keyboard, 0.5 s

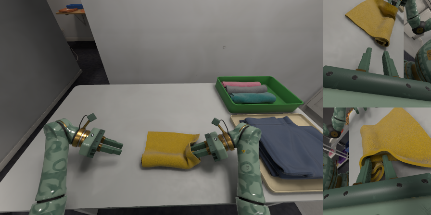R 117 484 230, -89 45 -9, 13 43 89, 27. L -167 464 237, 88 47 -7, 15 -41 -90, 27. Base. Head 0 45. Camera 523, 0 71 71, 100 0 0

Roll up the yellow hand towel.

R> a17 f5 z23
